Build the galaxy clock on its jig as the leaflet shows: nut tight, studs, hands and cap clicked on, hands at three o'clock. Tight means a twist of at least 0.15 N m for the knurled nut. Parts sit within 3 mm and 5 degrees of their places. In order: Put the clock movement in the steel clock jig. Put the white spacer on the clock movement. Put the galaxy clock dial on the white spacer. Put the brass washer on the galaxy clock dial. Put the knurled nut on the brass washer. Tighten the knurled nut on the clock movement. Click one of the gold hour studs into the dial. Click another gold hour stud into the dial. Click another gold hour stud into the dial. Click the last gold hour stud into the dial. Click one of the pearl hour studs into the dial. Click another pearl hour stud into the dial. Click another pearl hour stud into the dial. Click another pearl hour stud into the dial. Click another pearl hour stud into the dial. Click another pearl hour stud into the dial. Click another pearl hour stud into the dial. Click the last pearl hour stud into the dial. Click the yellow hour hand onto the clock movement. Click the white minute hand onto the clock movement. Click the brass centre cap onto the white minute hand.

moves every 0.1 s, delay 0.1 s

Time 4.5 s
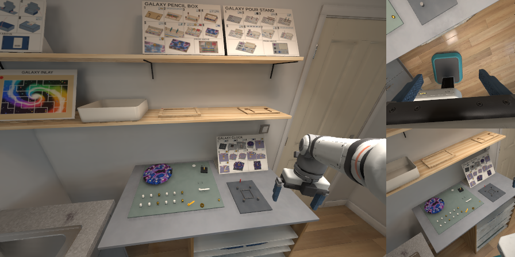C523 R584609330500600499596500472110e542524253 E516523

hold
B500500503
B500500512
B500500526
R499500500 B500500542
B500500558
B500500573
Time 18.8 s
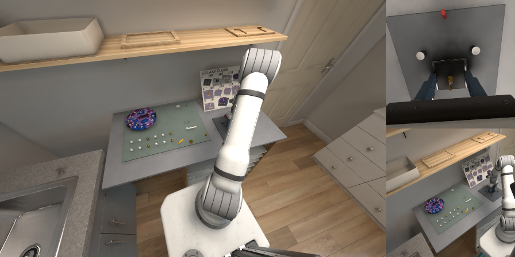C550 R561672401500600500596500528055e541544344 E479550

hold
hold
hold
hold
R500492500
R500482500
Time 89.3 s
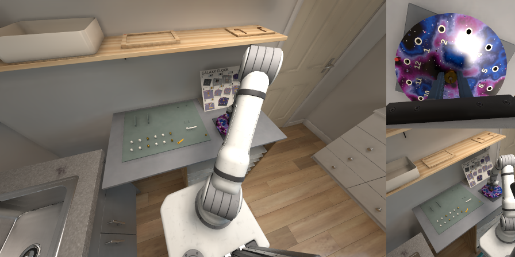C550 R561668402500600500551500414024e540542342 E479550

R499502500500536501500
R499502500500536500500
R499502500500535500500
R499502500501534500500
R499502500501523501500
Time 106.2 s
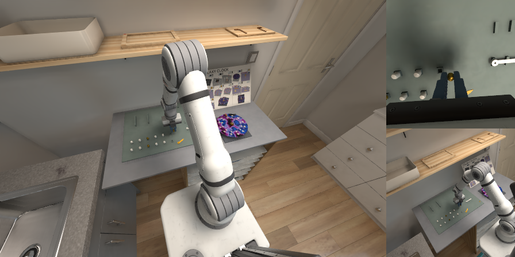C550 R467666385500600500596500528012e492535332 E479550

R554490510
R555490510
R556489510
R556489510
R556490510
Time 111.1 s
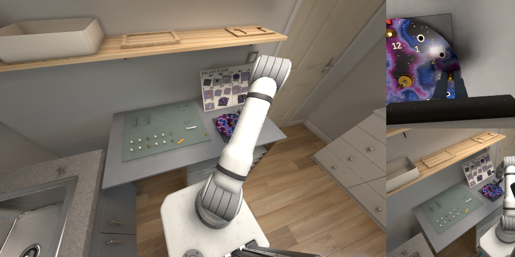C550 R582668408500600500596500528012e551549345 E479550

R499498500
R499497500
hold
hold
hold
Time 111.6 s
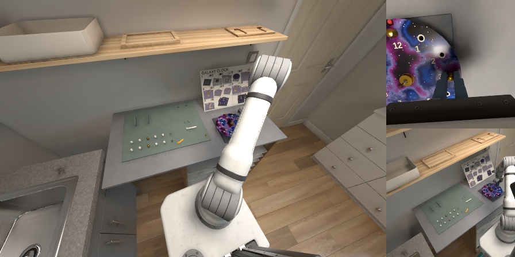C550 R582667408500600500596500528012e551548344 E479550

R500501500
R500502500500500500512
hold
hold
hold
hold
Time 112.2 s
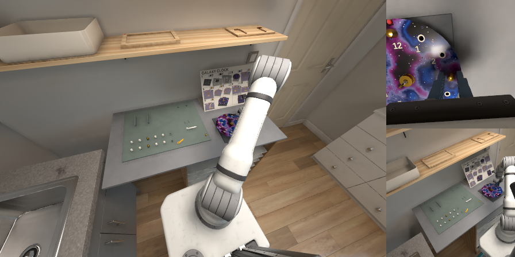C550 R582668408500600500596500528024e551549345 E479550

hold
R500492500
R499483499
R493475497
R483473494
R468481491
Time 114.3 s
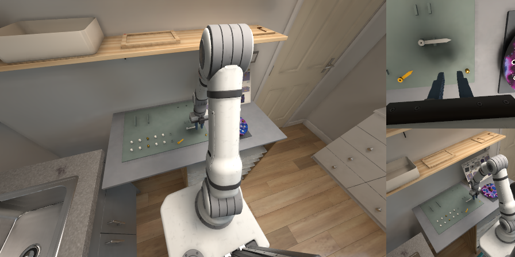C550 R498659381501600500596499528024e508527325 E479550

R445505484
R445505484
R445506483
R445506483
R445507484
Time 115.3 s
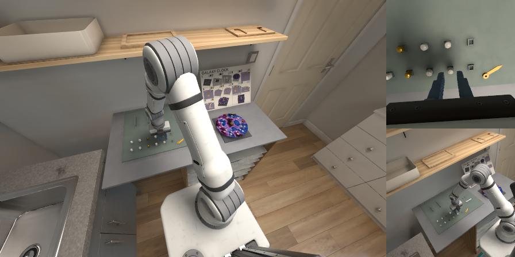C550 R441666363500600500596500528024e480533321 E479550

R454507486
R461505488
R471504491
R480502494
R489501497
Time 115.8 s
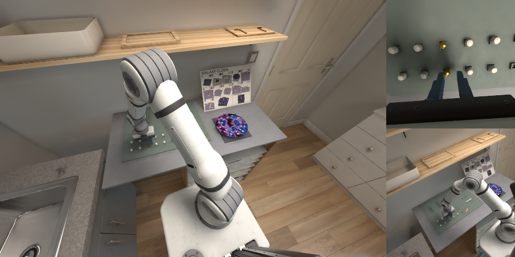C550 R425668359500600500596500528024e470537320 E479550

hold
hold
hold
hold
R502505500
R503509500
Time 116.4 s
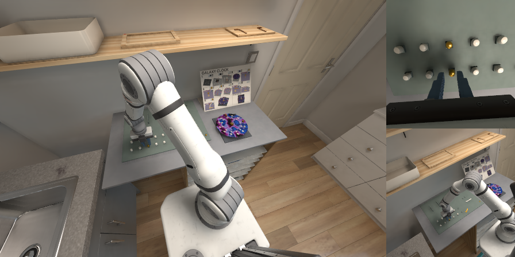C550 R424668358500600500596500528024e469538320 E479550

R502512500
R500511500
R500507499
hold
hold
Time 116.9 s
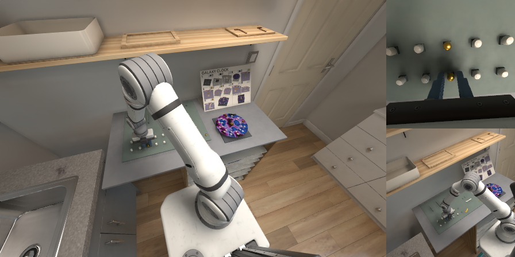C550 R425673358500600500596500528024e467540321 E479550

R500500500500500500476
hold
hold
hold
hold
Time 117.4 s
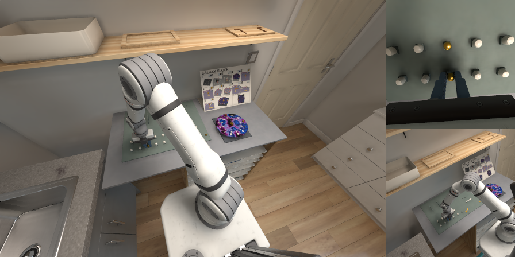C550 R425673358500600500596500528013e467540322 E479550

hold
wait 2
R501491500
R502483500
R512478502
R524480503
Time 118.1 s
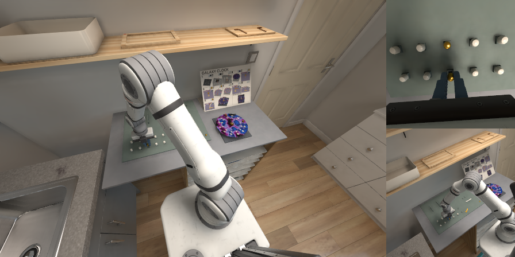C550 R428666359500600500596500528012e471537320 E479550

R538485506
R549491508
R555495509
R557495509
R557495508501500499500
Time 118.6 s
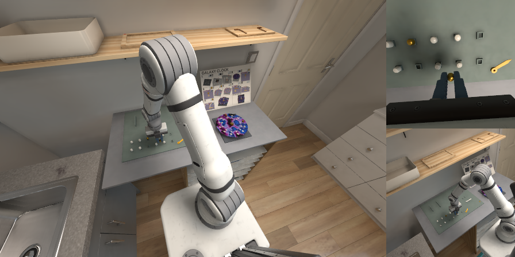C550 R453662363499600499596501528012e485529319 E479550

R557495508
R556495508
R556496509500500499500
R557496509
R557497509
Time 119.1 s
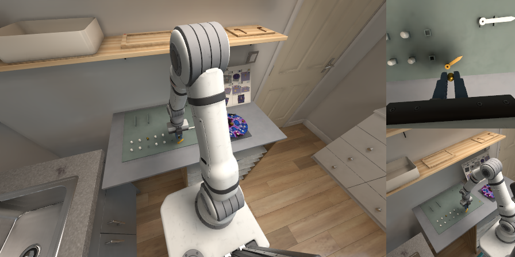C550 R482660367499600500596501528012e500525318 E479550

R557498509
R557499509
R557500509
R557500509
R557501509
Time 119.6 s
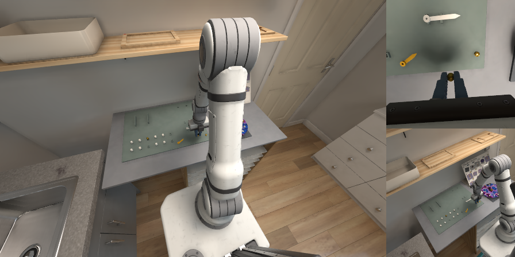C550 R510660371499600500596501528012e513524320 E479550

R558502509
R558503509500500498500
R557503509
R557504509
R557504509
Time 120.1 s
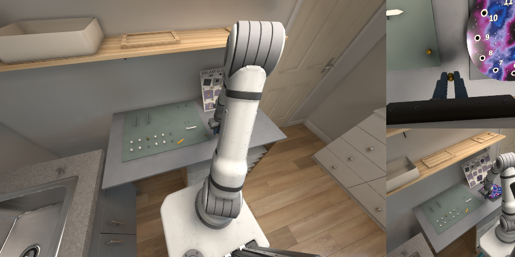C550 R536661375500600500596500528012e527526323 E479550

R557504508
R554504508
R548504508
R541503507
R531502506
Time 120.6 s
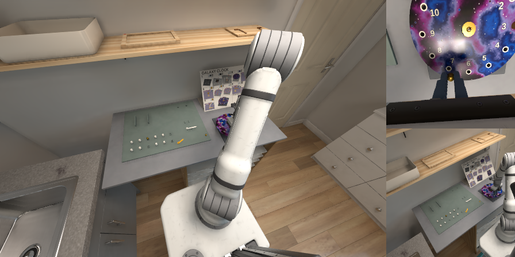C550 R563663379500600500596500528012e539531327 E479550

R521501503
R511501502
R504500501
hold
hold
hold
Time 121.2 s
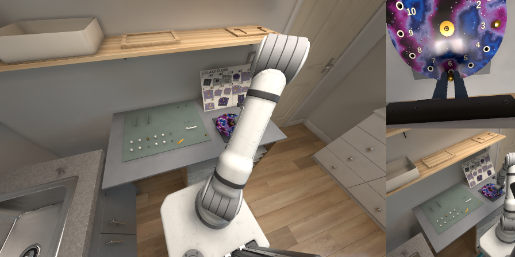C550 R567663380500600500596500528012e542532328 E479550

R500503500
R501507500
R501508500
R500507500
R500506500
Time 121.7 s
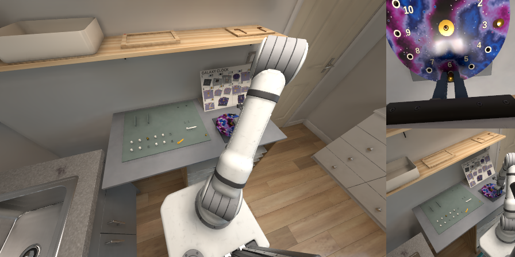C550 R567666380500600500596500528012e543533330 E479550

R500506500
R500504500
hold
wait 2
R500500501
R500501502
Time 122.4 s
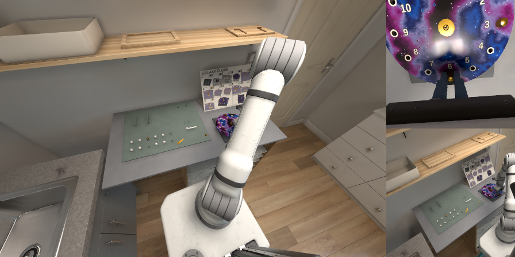C550 R567668380500600500596500528012e544534331 E479550

R500503502
R499505502
R499507502
R499509502
R499509502
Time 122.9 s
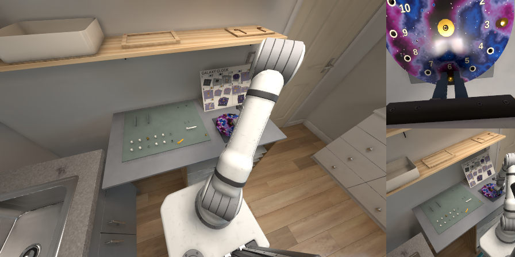C550 R567668381500600500596500528012e544535332 E479550

R499508502
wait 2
R499505502
R499502501
R499500501
R499497500
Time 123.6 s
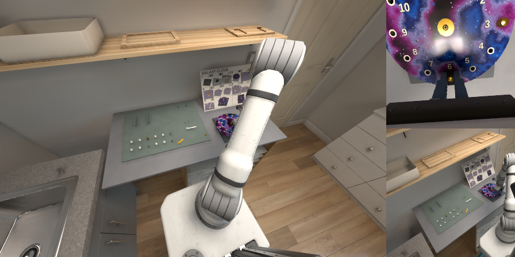C550 R567668380500600500596500528012e544534331 E479550

hold
hold
R500499500
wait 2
R500501500
R500502500500500500512
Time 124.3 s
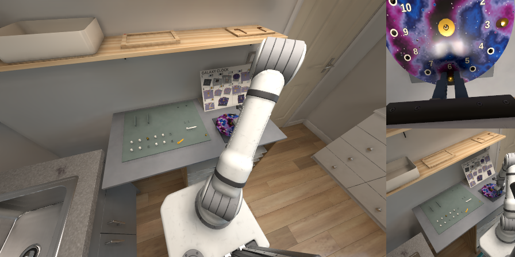C550 R567668380500600500596500528012e544534331 E479550

hold
hold
hold
R500500500
hold
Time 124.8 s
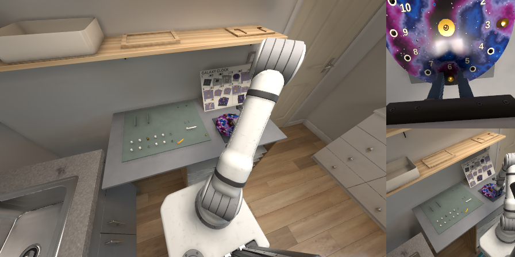C550 R567668380500600500596500528024e544534331 E479550

hold
R500492500
R497484500
R485482499
R470487498
R456492498
R448495498
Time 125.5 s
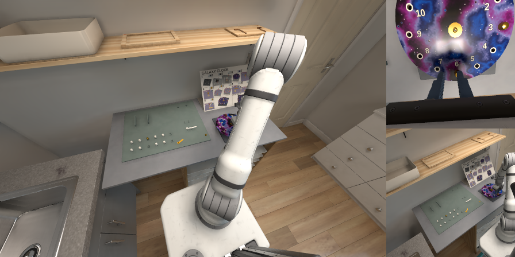C550 R559662380500600500596500528024e536530327 E479550

R444497498
R442498498
R442498498501500501500
R442498497
R442498497
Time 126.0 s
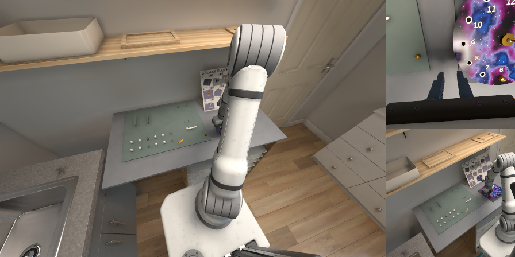C550 R531661379501600500596499528024e522526324 E479550

R442499497
R442500498
R442501498
R441501498
R441502498
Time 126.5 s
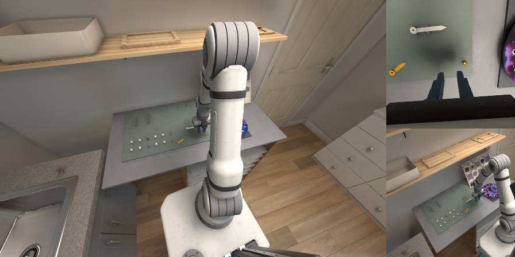C550 R502660377501600500596499528024e508526324 E479550

R442502497
R442503497
R442504498
R441505498
R442506498
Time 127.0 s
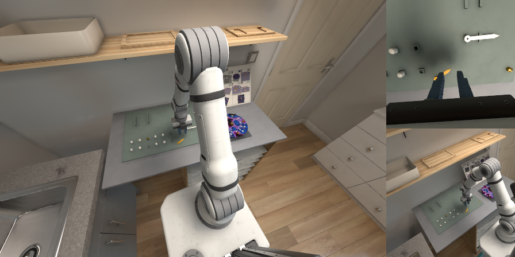C550 R472662375501600500596499528024e494529325 E479550

R442506497
R442507497
R442507498499500501500
R443507498
R445506498
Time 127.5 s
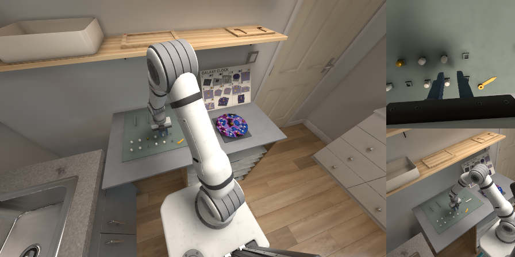C550 R443665374501600500596499528024e478537327 E479550

R451506497
R459505498
R470503498
R479502499
R489501499500500501500
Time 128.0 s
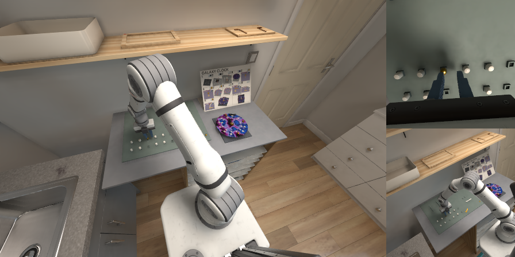C550 R422668373501600500596499528024e468543327 E479550

hold
hold
hold
R500500500
hold
hold
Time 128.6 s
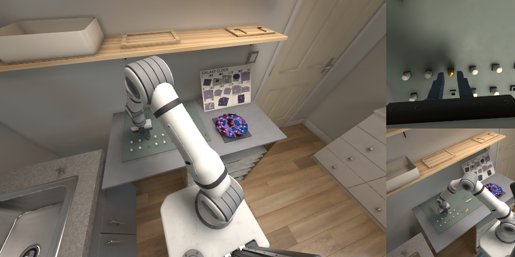C550 R420668373500600500596500528024e467543327 E479550

R501505500
R501509499
R501512499
R500511500
R500507500
hold
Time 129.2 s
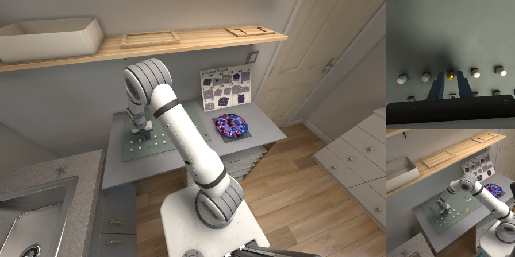C550 R421673373500600500596500528024e465546329 E479550

hold
R500499500500500500476
R500500500
hold
hold
hold
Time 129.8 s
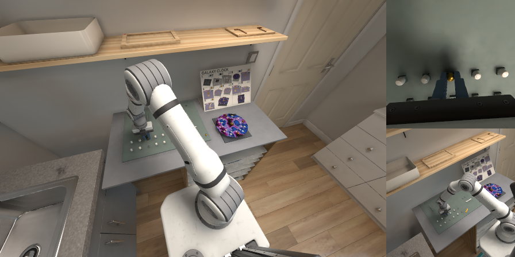C550 R420673373500600500596500528013e465546329 E479550

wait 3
R500491500
R502483500
R512478502
R524480504
R539485508
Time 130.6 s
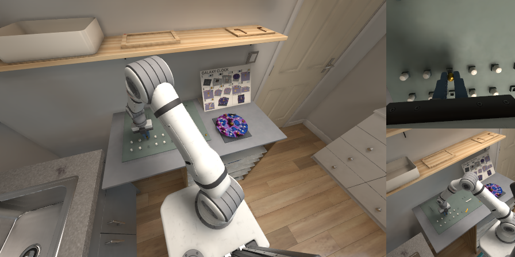C550 R423666373500600500596500528012e470541326 E479550

R550490509
R555493510
R556494510
R556494511
R556494511
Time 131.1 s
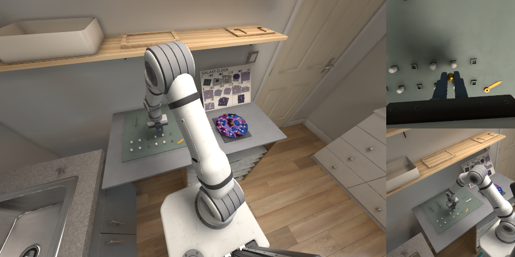C550 R452661379499600499596501528012e486533327 E479550

R557495510
R557497510
R557498511501500499500
R557498511
R557499510
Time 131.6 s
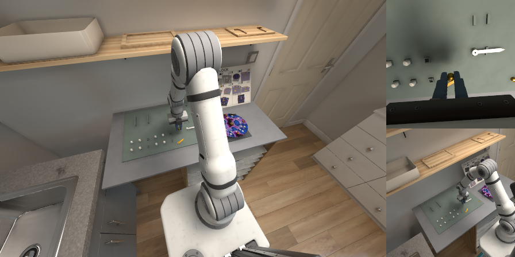C550 R478660384499600500596501528012e500530328 E479550

R557500510
R557502511
R556503511
R556504511
R556504510
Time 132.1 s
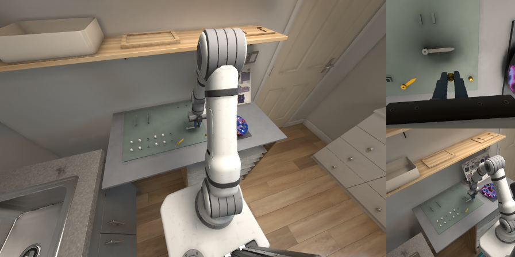C550 R509661389499600500596501528012e514530331 E479550

R556505510
R554505510500500499500
R548504509
R540503508
R530502505
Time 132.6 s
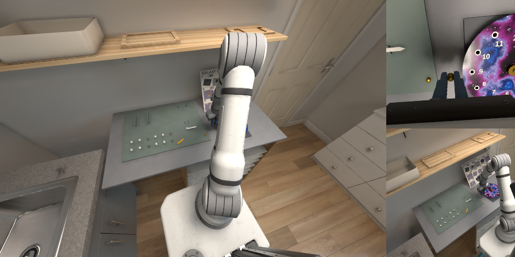C550 R534663394499600500596501528012e526533335 E479550

R521502504
R511501502
R504500501
hold
hold
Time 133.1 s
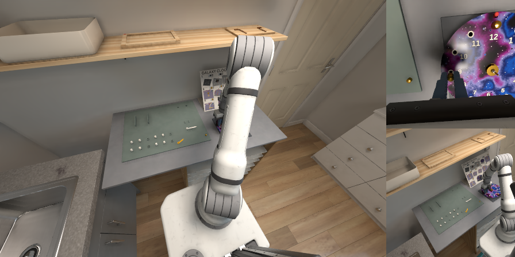C550 R540663395500600500596500528012e529534336 E479550

hold
R501504499
R501507499
R501508499
R500507499
R500506499
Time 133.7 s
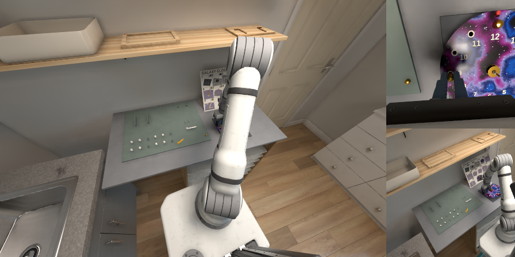C550 R540666395500600500596500528012e529535337 E479550

R500506500
hold
hold
hold
R501500500
R502501500
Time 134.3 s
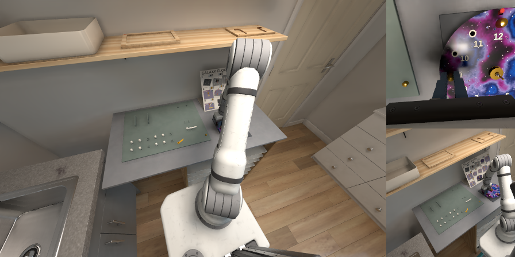C550 R540668395500600500596500528012e530536338 E479550

R502503500
R501505500
R501508500
R502509500
R502509501
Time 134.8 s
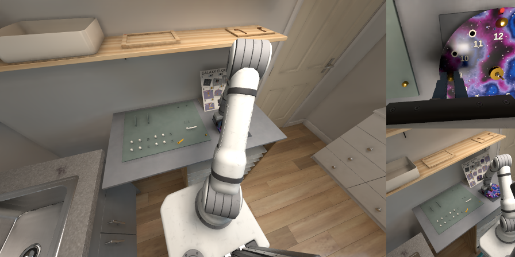C550 R540668395500600500596500528012e530537340 E479550

hold
hold
R502505501
R502502501
R501499500
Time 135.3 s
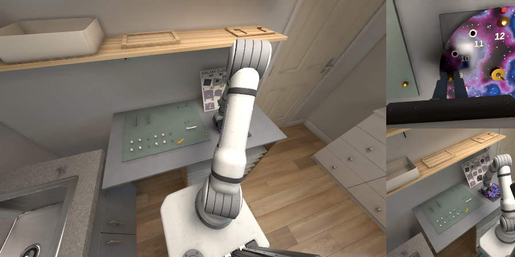C550 R540668395500600500596501528012e530537339 E479550

R501497500
R500497500
hold
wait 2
R500500500
R500502500500500500512
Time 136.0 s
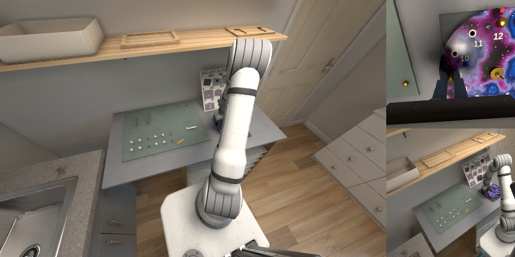C550 R540668395500600500596500528012e530536338 E479550

hold
hold
hold
hold
hold
R500492500
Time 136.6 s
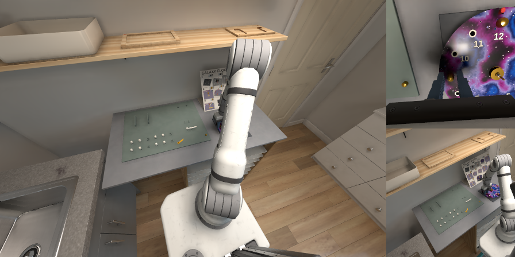C550 R540668395500600500596500528024e530537339 E479550

R498484499
R487482496
R474486492
R460492488
R452496485
